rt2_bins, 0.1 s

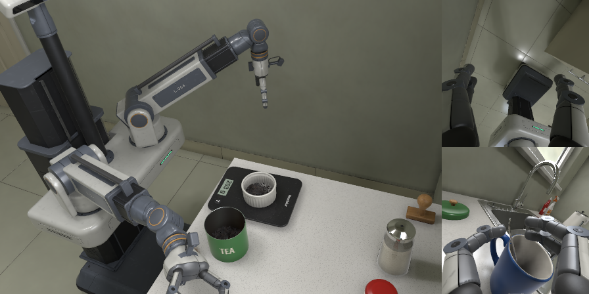R 674 -454 118, 78 -63 1, -56 -68 47, 28, tips 0 -23 129, 12 22 131, -12 22 130. L 422 429 -16, 0 0 -100, 47 -88 0, 126, tips 0 75 145, 12 -74 147, -12 -74 147. Camera 945 -734 827, -41 64 -65, 89 44 -13

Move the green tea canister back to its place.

0 128 130 131 128 128 128 196 128 126 128 128 130 128 128 130 128 128 128 128 128 128 128 0 128 128 128 128 128 128 128 128 128
